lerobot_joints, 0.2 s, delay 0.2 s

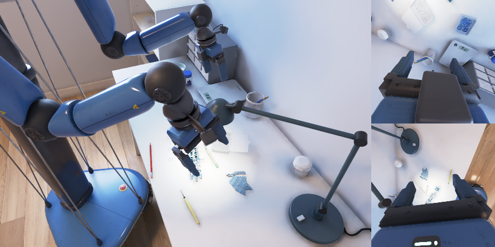R joints -16 25 96 2 -98 -139, 624 -57 1101, 38 14 -92, -36 -89 -28, 94. L joints 23 8 108 4 -98 -147, 500 383 1019, 29 6 -96, -80 57 -21, 94. Torso joints 820. Camera 727 -425 1591, -28 64 -71, 92 40 0
{"right_j1.pos": -15.6, "right_j2.pos": 25.1, "right_j3.pos": 96.4, "right_j4.pos": 1.7, "right_j5.pos": -98.0, "right_j6.pos": -139.3, "right_grip.pos": 100, "left_j1.pos": 23.5, "left_j2.pos": 7.6, "left_j3.pos": 107.7, "left_j4.pos": 3.6, "left_j5.pos": -98.5, "left_j6.pos": -146.5, "left_grip.pos": 100, "t1.pos": 820.2}

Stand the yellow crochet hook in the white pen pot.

{"right_j1.pos": -15.6, "right_j2.pos": 25.7, "right_j3.pos": 97.0, "right_j4.pos": 1.8, "right_j5.pos": -99.1, "right_j6.pos": -139.3, "right_grip.pos": 100, "left_j1.pos": 23.5, "left_j2.pos": 8.0, "left_j3.pos": 108.6, "left_j4.pos": 3.6, "left_j5.pos": -99.7, "left_j6.pos": -146.4, "left_grip.pos": 100, "t1.pos": 781.8}
